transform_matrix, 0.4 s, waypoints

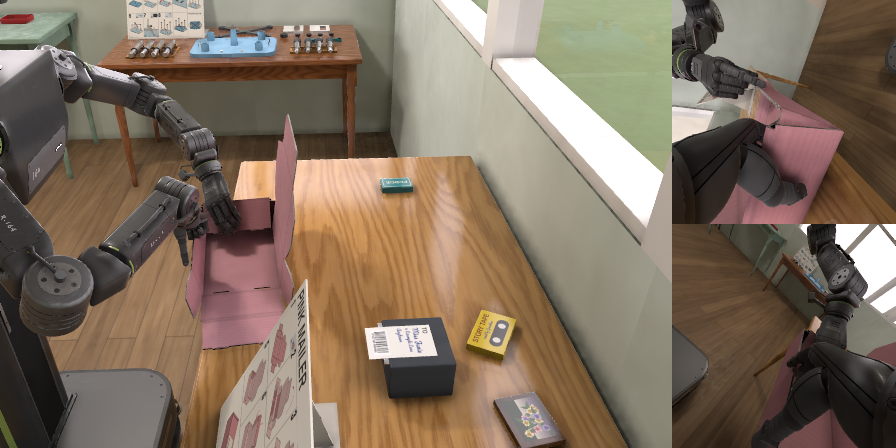R 381 -34 852, 0 0 -100, -3 100 0, 61, tips 13 -11 103, 12 89 104, 5 37 62, -9 34 55, -18 33 50. L 449 120 819, 51 -2 -86, 4 100 0, 54, tips 15 -11 104, 15 -79 104, 3 -76 105, -10 -67 102, -23 -70 92. Base. Camera 664 -1098 1567, 3 85 -53, 100 -4 -1
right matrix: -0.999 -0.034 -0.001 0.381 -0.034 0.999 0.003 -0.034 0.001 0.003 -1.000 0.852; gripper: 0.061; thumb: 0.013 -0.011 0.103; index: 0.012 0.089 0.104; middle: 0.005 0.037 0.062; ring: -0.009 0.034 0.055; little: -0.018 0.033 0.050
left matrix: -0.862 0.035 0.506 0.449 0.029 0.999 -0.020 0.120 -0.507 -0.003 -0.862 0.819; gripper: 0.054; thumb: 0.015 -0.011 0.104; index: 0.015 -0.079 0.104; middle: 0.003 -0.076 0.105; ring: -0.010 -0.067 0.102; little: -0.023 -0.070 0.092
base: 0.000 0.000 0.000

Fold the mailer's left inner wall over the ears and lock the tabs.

right matrix: -0.999 -0.034 -0.001 0.382 -0.034 0.999 0.002 -0.034 0.001 0.002 -1.000 0.852; thumb: 0.013 -0.010 0.103; little: -0.018 0.033 0.051
left matrix: -0.866 0.074 0.494 0.450 0.067 0.997 -0.033 0.124 -0.496 0.005 -0.869 0.814; gripper: 0.039; thumb: 0.017 -0.048 0.093; index: 0.015 -0.051 0.102; middle: 0.004 -0.063 0.104; ring: -0.009 -0.064 0.102
